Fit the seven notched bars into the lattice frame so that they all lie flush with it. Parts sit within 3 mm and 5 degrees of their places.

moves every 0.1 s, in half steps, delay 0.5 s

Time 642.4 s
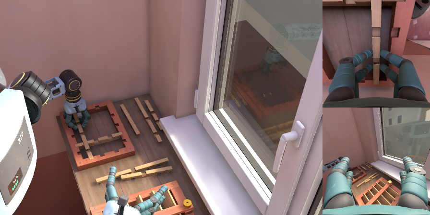C542 R489711418532507594593513467112t519434631i519566631m481566631r481434631e419760352 L423812575502600500406502465014t519515630i519485631m481485631r481516630e362755527

hold
hold
L500482500516506498500t500501500i500499500m500499500r500501500
L504466499533512493500e481500457
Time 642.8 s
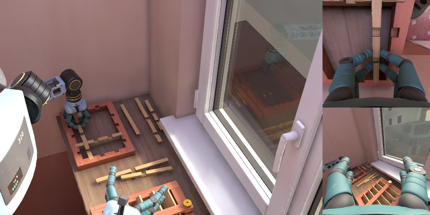C542 R489711418532507594593513467112t519434631i519566631m481566631r481434631e419760352 L423811575501600500407500464013t519514630i519485631m481485631r481516630e363755528

L516460500563524490500t500502500i500498500m500497500e474508416
L535466501583536487500t500502501i500498500r500502501e480516383
L571474511589550485500t500502501i500498500e491514409
L604480521580562490500t500502501e507514463
L628488531557568498500i500499500m500499500r500501500
L639496536537568507500
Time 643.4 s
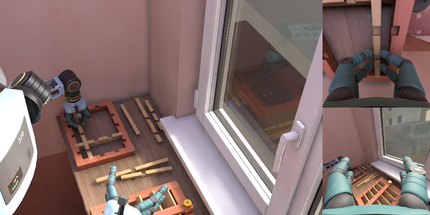C542 R489711418532507594593513467112t519434631i519566631m481566631r481434631e419760352 L424808575503599512405506469015t519515630i519484631m481484631r481516630e361755526

L643500542520566515500
L643500542509564520500
L645498543501564527500
L645498541493564535500
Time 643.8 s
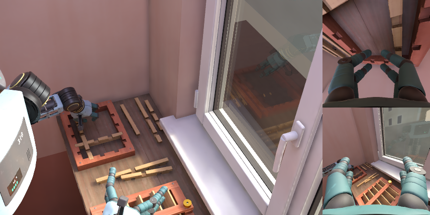C542 R489711417532507594593513467112t519434631i519566631m481566631r481434631e419760352 L437804579520582554402520506019t519518631i519482631m481482631r481518631e359757511

L645498543484568541500
L643500542477570547500
L628502539469570549500e682426598
L606506533464568551500e688420565
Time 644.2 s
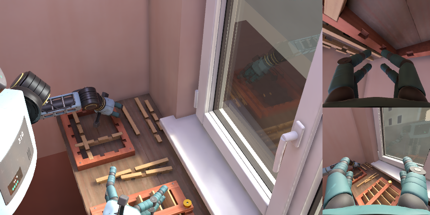C542 R489711418532507594593513467112t519434631i519566631m481566631r481434631e419760352 L462804586534578553411508545020t519518631i519482631m481481631r481518631e369760530

L567510528465554542500e659434531
L533516523475534529500
L510516514484518517500
L499512504
